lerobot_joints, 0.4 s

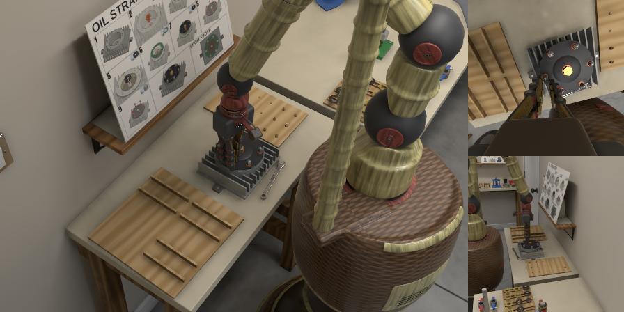R joints -43 -5 45 117 -1 22 31, 291 245 92, 1 0 -100, 22 -98 0, 13. Torso joints 262. Camera -601 755 1329, 56 -32 -77, -47 -88 3
{"j1.pos": -43.3, "j2.pos": -4.6, "j3.pos": 45.3, "j4.pos": 117.3, "j5.pos": -0.6, "j6.pos": 21.5, "j7.pos": 31.2, "grip.pos": 10, "t1.pos": 262.4}

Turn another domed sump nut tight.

{"j1.pos": -41.0, "j2.pos": -1.8, "j3.pos": 44.5, "j4.pos": 113.9, "j5.pos": -0.2, "j6.pos": 23.1, "j7.pos": 28.4, "grip.pos": 10, "t1.pos": 262.3}
